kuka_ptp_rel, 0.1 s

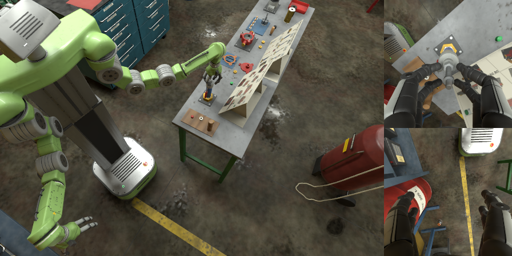R joints 27 -23 96 43 113 156 -4, 434 -377 215, 0 0 -100, 0 100 0, 126, tips 18 -74 147, 18 74 147, -18 74 147, -18 -74 147. L joints 62 30 43 40 60 -149 -119, 338 685 208, -1 0 -100, 46 89 0, 28, tips 19 23 146, 18 -21 146, -18 -19 146, -18 20 146. Torso joints 750. Base. Camera 794 -93 1261, -28 37 -88, 76 65 3

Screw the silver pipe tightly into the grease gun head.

L: PTP_REL {A1 0.14, A2 0.25, A3 1.33, A4 -2.52, A5 -2.02, A6 2.49, A7 10.27}
L: GRIP(26.5)
